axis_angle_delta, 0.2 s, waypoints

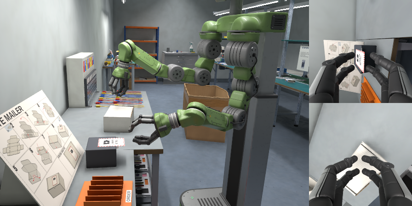R 623 -122 163, 22 -3 -97, -84 -51 -17, 8, tips 18 -14 146, 18 11 145, -18 11 145, -18 -10 145. L 562 323 104, 92 -20 -35, -36 0 -93, 36, tips 19 30 147, 18 -21 147, -18 -22 147, -18 22 147. Base. Camera 639 1260 478, -16 -95 -26, -99 16 3

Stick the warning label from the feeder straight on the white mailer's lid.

right position: 1.2 -0.1 -0.1; rotation: -0.21 0.04 0.98 15.9; gripper: 1.4; thumb: 0.0 -0.1 0.0; index: 0.0 0.5 0.1; middle: 0.0 0.5 0.1; ring: 0.0 -0.5 0.1
left position: 0.4 1.8 -1.3; rotation: 0.34 -0.84 0.42 6.0; gripper: 2.7; thumb: 0.0 -0.6 0.0; index: 0.0 0.3 0.0; middle: 0.0 0.2 0.0; ring: 0.0 -0.2 0.0
base: 0.0 0.0 0.0
